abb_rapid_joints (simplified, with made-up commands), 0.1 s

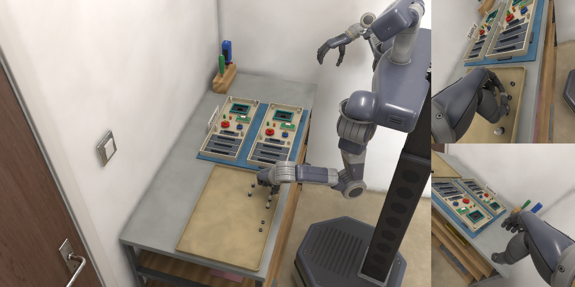R joints 89 47 -36 105 89 -107 -31, 353 -386 231, 11 22 -97, 84 50 21, 66, tips 14 6 125, 21 87 126, 4 87 125, -12 88 122, -28 89 109. L joints 85 -5 -41 118 35 -106 -70, 329 278 27, 0 0 -100, -78 62 0, 1, tips 18 -34 106, 19 -56 109, 6 -44 65, -10 -40 58, -21 -40 53. Torso joints 589. Base. Camera -84 1281 1228, 41 -63 -66, -86 -51 -5
T_ROB_R: MoveAbsJ [88.9,46.9,-36.3,104.9,88.6,-107.5,-30.7], v10, fine, tool0;
T_ROB_R: g_MoveTo 65.8;
T_ROB_R: Set_thumb [14.4,6.4,124.7];
T_ROB_R: Set_index [21.0,87.3,125.6];
T_ROB_R: Set_middle [4.0,87.3,125.1];
T_ROB_R: Set_ring [-12.4,87.9,121.7];
T_ROB_R: Set_little [-27.9,89.4,109.2];
T_ROB_L: MoveAbsJ [84.5,-5.0,-40.5,118.3,35.0,-105.7,-70.3], v10, fine, tool0;
T_ROB_L: g_MoveTo 0.8;
T_ROB_L: Set_thumb [17.7,-34.2,106.2];
T_ROB_L: Set_index [18.9,-56.4,108.6];
T_ROB_L: Set_middle [6.1,-43.6,65.1];
T_ROB_L: Set_ring [-10.0,-40.4,58.2];
T_ROB_L: Set_little [-21.4,-40.3,52.7];
Set_torso [589.1];
Set_base [0.0,0.0,0.0];

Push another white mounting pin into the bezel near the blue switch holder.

T_ROB_R: g_MoveTo 66.2;
T_ROB_R: Set_thumb [14.5,6.1,124.7];
T_ROB_R: Set_index [21.0,87.2,125.7];
T_ROB_R: Set_middle [4.1,87.1,125.3];
T_ROB_R: Set_ring [-12.5,88.6,121.7];
T_ROB_R: Set_little [-27.2,90.3,108.7];
T_ROB_L: MoveAbsJ [81.3,-0.8,-43.5,122.8,38.1,-108.9,-60.6], v200, fine, tool0;
T_ROB_L: g_MoveTo 0.0;
T_ROB_L: Set_thumb [18.0,-37.3,104.9];
T_ROB_L: Set_index [19.5,-52.6,106.8];
T_ROB_L: Set_middle [6.1,-44.3,64.8];
T_ROB_L: Set_ring [-10.6,-42.0,58.4];
T_ROB_L: Set_little [-21.1,-40.5,52.4];
